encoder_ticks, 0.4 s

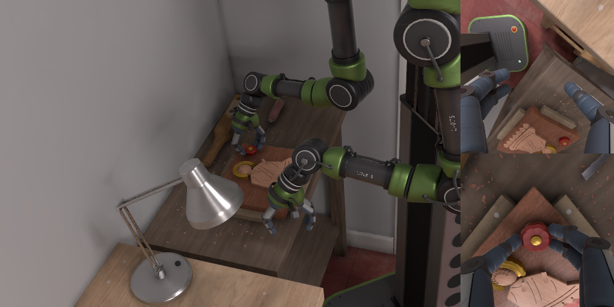R joints 58 -13 94 38 -70 102, 296 -452 60, -3 -1 -100, -98 -18 3, 36, tips 0 -30 145, 12 23 146, -12 23 146. L joints -44 -19 115 -23 -64 -142, 336 28 160, -1 -1 -100, 99 -17 -1, 75, tips 0 47 145, 12 -45 147, -12 -45 146. Torso joints 827. Base. Camera 631 1034 1275, -14 -77 -63, -94 30 -16
2707,1901,3117,2480,1256,3205,36,0,-30,145,12,23,146,-12,23,146,1551,1833,3361,1786,1323,437,75,0,47,145,12,-45,147,-12,-45,146,827,0,0,2048

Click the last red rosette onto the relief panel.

2705,1901,3131,2482,1247,3214,45,0,-35,145,12,28,147,-12,29,146,1551,1833,3361,1787,1323,437,74,0,46,145,12,-45,147,-12,-46,146,827,0,0,2048
